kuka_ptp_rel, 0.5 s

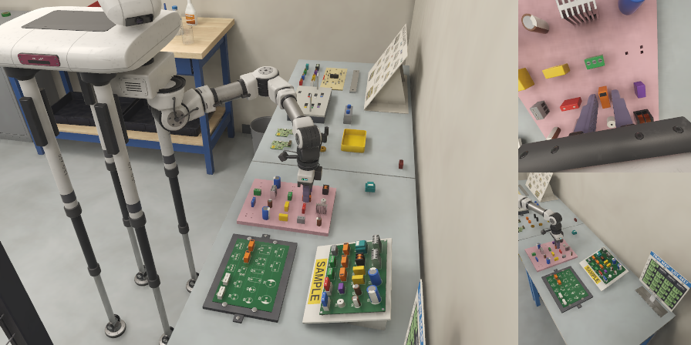R joints -44 96 94 106 86 84 118, 723 -80 22, 0 0 -100, 0 100 0, 23. Torso joints 630. Base. Camera 885 -1240 952, -22 78 -58, 97 24 -4

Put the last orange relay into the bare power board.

PTP_REL {A1 0.08, A2 -0.36, A3 0.49, A4 -0.12, A5 0.46, A6 -0.37, A7 0.07}
GRIP(7.3)
